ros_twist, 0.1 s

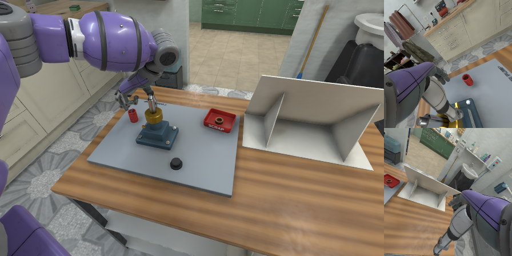R 428 -202 1181, 0 0 -100, 100 0 0, 96, tips 15 -12 123, 21 106 124, 4 106 125, -13 107 122. L 472 437 942, 0 0 -100, 47 -88 0, 78, tips 21 2 124, 24 -90 126, 6 -90 126, -10 -40 66. Base. Head 31 45. Camera 159 43 1309, 61 37 -71, 52 -86 0

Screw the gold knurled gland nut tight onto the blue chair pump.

right_twist: {linear: {x: 0.000, y: 0.000, z: 0.000}, angular: {x: 0.00, y: 0.00, z: 0.00}}
right_gripper: {position: 0.096}
right_thumb: {thumb_x: 0.000, thumb_y: 0.000, thumb_z: 0.000}
right_index: {index_x: 0.000, index_y: 0.000, index_z: 0.000}
right_middle: {middle_x: 0.000, middle_y: 0.000, middle_z: 0.000}
right_ring: {ring_x: 0.000, ring_y: 0.000, ring_z: 0.000}
left_twist: {linear: {x: 0.015, y: -0.038, z: 0.002}, angular: {x: 0.00, y: 0.00, z: 0.00}}
left_gripper: {position: 0.082}
left_thumb: {thumb_x: -0.014, thumb_y: -0.013, thumb_z: -0.003}
left_index: {index_x: 0.000, index_y: 0.000, index_z: 0.000}
left_middle: {middle_x: 0.000, middle_y: 0.000, middle_z: 0.000}
left_ring: {ring_x: 0.000, ring_y: 0.000, ring_z: 0.000}
cmd_vel: {linear: {x: 0.000, y: 0.000}, angular: {z: 0.00}}
head: {pan: 0.00, tilt: 0.00}
